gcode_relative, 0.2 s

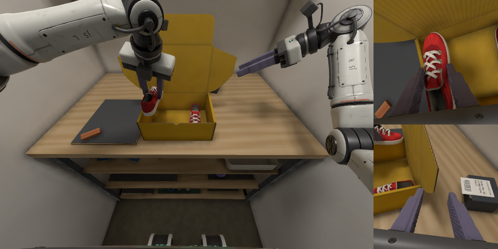R 640 -207 1061, 34 74 -58, 91 -42 0, 45. L 550 132 1013, 38 19 -90, -10 -97 -24, 42. Base. Camera 150 1 1265, 69 1 -72, 1 -100 0

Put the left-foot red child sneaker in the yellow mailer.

T2 G91 G1 X3.5 Y-22.8 Z0.4 A0.2 B0.0 C1.4 S32.3
